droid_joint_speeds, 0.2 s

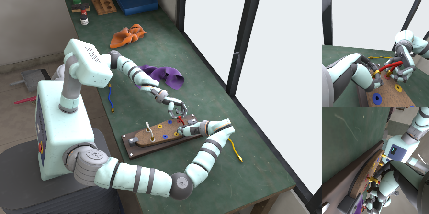R joints 83 52 -51 73 -79 120 -17, 545 -95 60, 1 85 -53, -100 1 1, 2, tips 13 28 91, 15 47 93, 5 38 53. L joints 78 51 -58 115 -150 39 -79, 551 -56 66, -11 -88 -46, -99 12 0, 2, tips 16 -28 91, 15 -48 93, 6 -38 52. Torso joints 98. Base. Camera 149 -820 1084, 25 62 -74, 93 -38 0

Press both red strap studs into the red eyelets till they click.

[0.00, 0.00, 0.00, 0.00, 0.00, 0.00, 0.00, 1.00, 0.000, 0.000, 0.000, 0.000, 0.000, 0.000, 0.000, 0.000, 0.000, 0.00, -0.05, 0.00, 0.00, -0.06, 0.04, 0.02, 1.00, 0.000, 0.000, 0.000, 0.000, 0.000, 0.000, 0.000, 0.000, 0.000, 0.000, 0.000, 0.000, 0.00]
